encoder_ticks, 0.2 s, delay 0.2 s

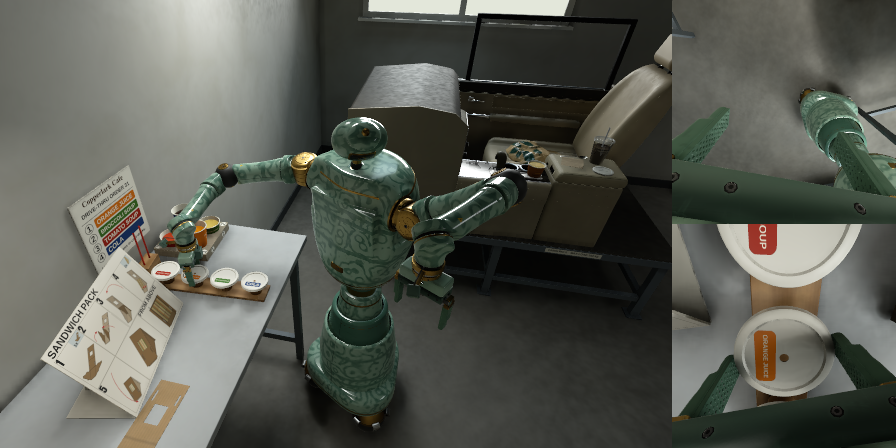R joints 82 57 -87 85 -125 96 40, 511 -382 65, 0 1 -100, -66 -75 0, 96. L joints 13 132 -3 105 164 -103 41, 353 449 372, 0 0 -100, 0 -100 0, 110. Torso joints 345. Base. Camera 955 739 1072, -60 -55 -58, -68 73 1
2981,2702,1056,3011,622,3136,2499,96,2201,3554,2018,3241,3916,880,2518,110,345,0,0,2048

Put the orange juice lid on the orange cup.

2994,2707,1056,3020,621,3151,2494,93,2202,3553,2017,3242,3916,879,2518,110,345,0,0,2048
